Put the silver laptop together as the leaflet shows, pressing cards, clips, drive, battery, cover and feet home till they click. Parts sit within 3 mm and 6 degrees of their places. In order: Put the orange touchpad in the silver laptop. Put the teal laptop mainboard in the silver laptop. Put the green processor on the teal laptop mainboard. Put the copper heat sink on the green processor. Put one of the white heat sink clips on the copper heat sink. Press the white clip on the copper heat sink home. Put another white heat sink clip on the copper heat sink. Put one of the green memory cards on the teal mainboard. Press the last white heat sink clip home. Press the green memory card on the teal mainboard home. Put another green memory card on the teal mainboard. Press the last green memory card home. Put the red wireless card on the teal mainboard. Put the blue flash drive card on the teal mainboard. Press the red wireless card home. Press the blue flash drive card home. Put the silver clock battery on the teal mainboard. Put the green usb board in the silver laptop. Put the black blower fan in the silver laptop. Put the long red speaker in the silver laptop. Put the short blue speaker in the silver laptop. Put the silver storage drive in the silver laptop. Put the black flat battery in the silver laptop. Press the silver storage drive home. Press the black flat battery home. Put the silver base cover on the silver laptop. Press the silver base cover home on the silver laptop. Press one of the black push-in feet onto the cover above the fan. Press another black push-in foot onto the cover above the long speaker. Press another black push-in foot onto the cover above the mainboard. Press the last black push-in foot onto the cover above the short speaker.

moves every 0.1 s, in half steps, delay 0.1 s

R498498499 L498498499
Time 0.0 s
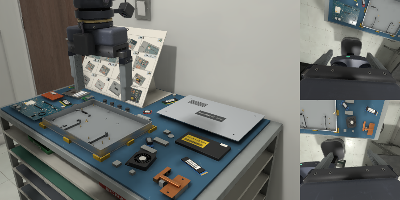C523 R477553378499600500585500447110e421474327 L382530442500600500585500447110e308472418

B504497497
B512490491
B524479482
B535470474
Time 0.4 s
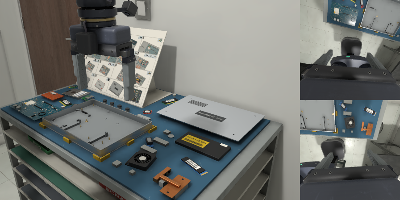C523 R480552377500600500584500445110e424474327 L386530442500600500584500446110e311472419

B543463468
L504502499 B546460466
B543462468
B538467472
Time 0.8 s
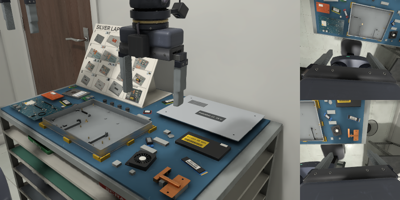C523 R505553372499600500578500438110e442474327 L418531445500600500579500438110e337472427

B529475478
B519484486
hold
hold
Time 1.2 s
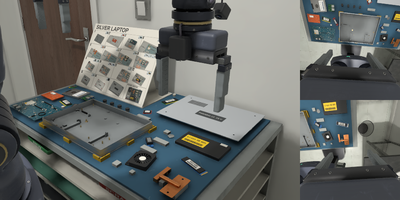C523 R520553367499600500575501434110e455474325 L436530444500600500575500434110e357472432

hold
hold
hold
hold
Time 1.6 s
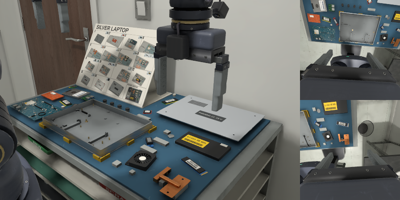C523 R519553367499600500575500434110e456474325 L435530444500600500575500434110e358472433

hold
hold
L489514515500500500460
L480534538500500500460
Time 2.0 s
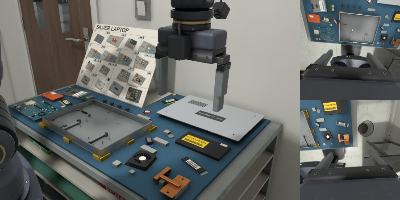C523 R519553367499600500575500434110e456474325 L435530445500600500575500434110e358472433

L462562574500500500460
L448582601
L437596621500500500460
L435598626501500498460
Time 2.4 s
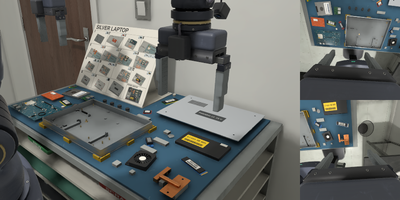C523 R519553367499600500575500434110e456474325 L428544461500600500575500434087e356472435

L435596626501500498462
L437594623
L438594623
L438596623
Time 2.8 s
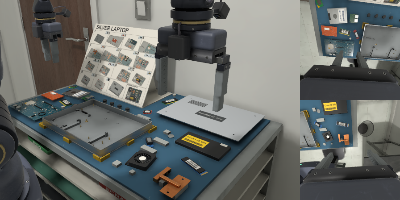C523 R519553367499600500575500434110e456474325 L415565487500600499575499434042e357475442

L438596623
L442596618
L454596595
L470590564
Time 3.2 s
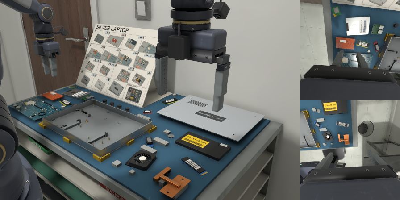C523 R519553367499600500575500434110e456474325 L404582509500600499575499434042e364483456

L484570531
L497544510
L501520498
L501506498
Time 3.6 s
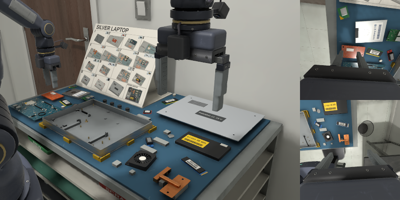C523 R519553367499600500575500434110e456474325 L400598518500600499575499434042e367491466

hold
L500498500
hold
hold
hold
L499498497
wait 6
L498506499
L498514499500502500500
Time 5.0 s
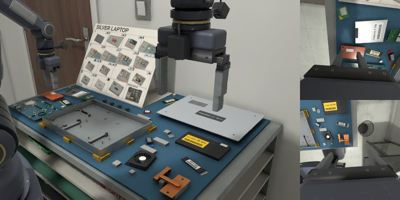C523 R519553367499600500575500434110e456474325 L400598518500600500575500434042e368491466

L498520499
L498520499
L499520497
L499518497
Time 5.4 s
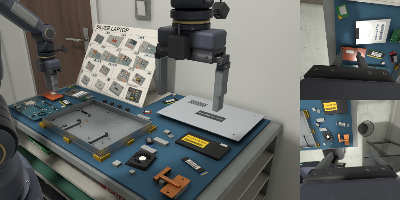C523 R519553367499600500575500434110e456474325 L400602518500600500575500433042e369492467

L500512500502500501500
L498506499
L501502498
L499500497
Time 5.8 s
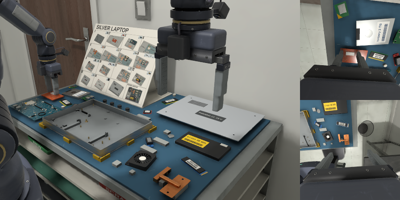C523 R519553367499600500575500434110e456474325 L400605518500600500575500433042e370494468

hold
hold
hold
L498498499500500500482
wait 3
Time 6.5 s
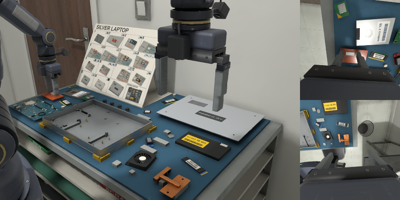C523 R519553367499600500575500434110e456474325 L400605518500600500575500433042e370494468

hold
hold
L501500498500500500496
hold
hold
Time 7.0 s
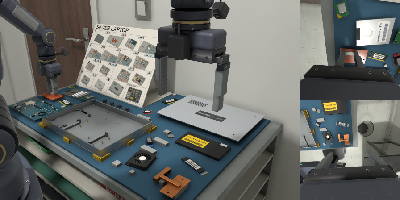C523 R519553367499600500575500434110e456474325 L400605518500600500575500433027e370494469

hold
L498480499
L499460496
L507442483
L520440464
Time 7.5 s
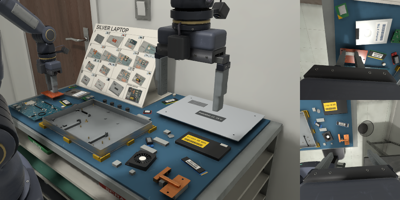C523 R519553367499600500575500434110e456474325 L400601518500600500574500433027e369492467

L542458432
L560482403
L569496385
L573498380
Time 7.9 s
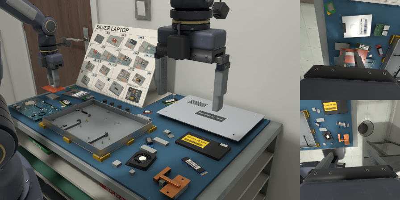C523 R519553367499600500575500434110e456474325 L408593506500600500575501433027e369485459

L574500378
L573500380
L573502380
L574506378
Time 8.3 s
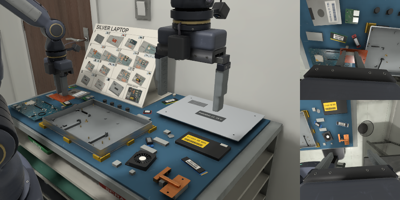C523 R519553367499600500575500434110e456474325 L423593481499600501575501433027e375481450

L573510380
L573514380
L572516382500502500500
L566516391
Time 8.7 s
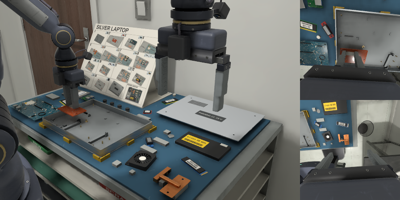C523 R519553367499600500575500434110e456474325 L438595457499600501575501433027e386480441

L549512417
L528508450
L513504477
hold
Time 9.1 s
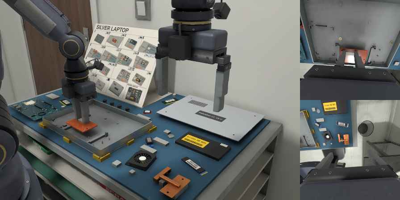C523 R519553367499600500575500434110e456474325 L449598440499600501574501433027e396482433

hold
hold
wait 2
L496498501
hold
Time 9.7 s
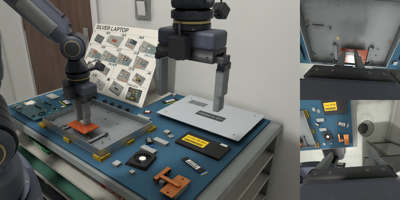C523 R519553367499600500575500434110e456474325 L450599438499600501574501433027e397482433

L496498501
hold
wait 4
L496506499
L496514499
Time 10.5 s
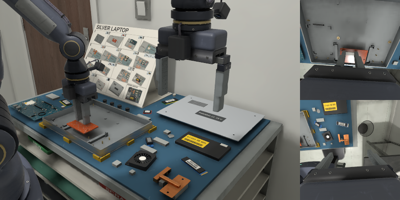C523 R519553367499600500575500434110e456474325 L450599438499600501574501433027e397482433

L496520499499498497500
L496520499
L496520499
L497518501
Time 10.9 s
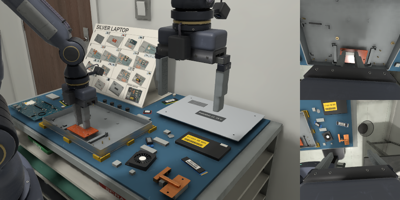C523 R519553367499600500575500434110e456474325 L449603438500600500575500433027e398484434

L497512501
L498506499
L498502499
hold
hold
